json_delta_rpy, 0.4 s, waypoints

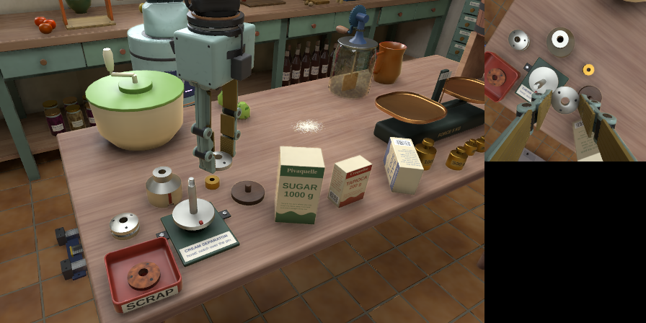R 874 -185 159, -1 0 -100, -47 88 1, 56. Camera 1420 -435 555, -72 40 -57, 48 88 2

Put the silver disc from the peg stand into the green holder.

{"arm": {"position": {"x": 16.5, "y": -65.5, "z": 2.6}, "rotation": {"roll": -0.2, "pitch": -0.3, "yaw": -10.0}, "grip": 0.26}}
